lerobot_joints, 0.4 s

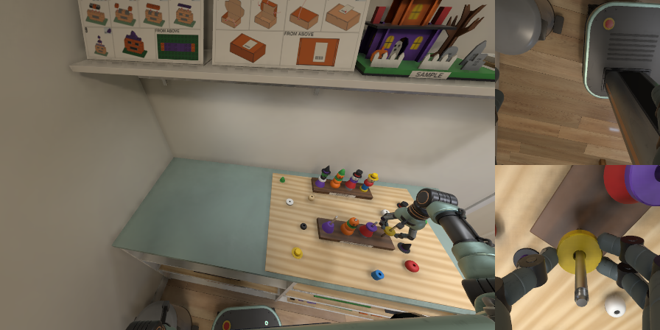R joints 9 53 59 54 -80 -53, 399 -644 906, 0 0 -100, 88 47 0, 31, tips 0 -24 145, 12 25 147, -12 24 146. L joints -52 4 121 2 -70 92, 125 249 806, 0 0 -100, -1 -100 0, 126, tips 0 75 145, 12 -74 147, -12 -74 147. Torso joints 850. Base. Camera 132 -6 1614, 70 -4 -71, -5 -100 0
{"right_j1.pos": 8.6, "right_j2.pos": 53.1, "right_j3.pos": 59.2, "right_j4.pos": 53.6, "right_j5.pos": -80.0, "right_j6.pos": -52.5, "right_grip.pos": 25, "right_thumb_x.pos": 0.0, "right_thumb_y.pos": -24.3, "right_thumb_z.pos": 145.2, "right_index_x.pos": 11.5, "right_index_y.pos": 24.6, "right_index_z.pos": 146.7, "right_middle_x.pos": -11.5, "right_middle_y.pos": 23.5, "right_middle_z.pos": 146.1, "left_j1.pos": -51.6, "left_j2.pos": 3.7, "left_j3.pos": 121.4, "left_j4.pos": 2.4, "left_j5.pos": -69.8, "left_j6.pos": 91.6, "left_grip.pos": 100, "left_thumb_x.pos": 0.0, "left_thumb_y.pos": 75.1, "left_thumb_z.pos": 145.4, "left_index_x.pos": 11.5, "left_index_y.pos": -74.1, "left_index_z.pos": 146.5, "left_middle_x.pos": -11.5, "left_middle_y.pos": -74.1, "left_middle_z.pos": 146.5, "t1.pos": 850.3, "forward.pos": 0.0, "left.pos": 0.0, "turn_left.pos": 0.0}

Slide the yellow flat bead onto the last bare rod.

{"right_j1.pos": 12.6, "right_j2.pos": 48.2, "right_j3.pos": 50.7, "right_j4.pos": 48.6, "right_j5.pos": -75.9, "right_j6.pos": -57.1, "right_grip.pos": 13, "right_thumb_x.pos": 0.0, "right_thumb_y.pos": -10.2, "right_thumb_z.pos": 140.4, "right_index_x.pos": 11.5, "right_index_y.pos": 12.1, "right_index_z.pos": 143.2, "right_middle_x.pos": -11.5, "right_middle_y.pos": 14.5, "right_middle_z.pos": 144.1, "left_j1.pos": -51.6, "left_j2.pos": 3.7, "left_j3.pos": 121.4, "left_j4.pos": 2.4, "left_j5.pos": -69.7, "left_j6.pos": 91.6, "left_grip.pos": 100, "left_thumb_x.pos": 0.0, "left_thumb_y.pos": 75.2, "left_thumb_z.pos": 145.4, "left_index_x.pos": 11.5, "left_index_y.pos": -74.1, "left_index_z.pos": 146.5, "left_middle_x.pos": -11.5, "left_middle_y.pos": -74.1, "left_middle_z.pos": 146.5, "t1.pos": 850.3, "forward.pos": -0.2, "left.pos": 0.0, "turn_left.pos": 0.0}
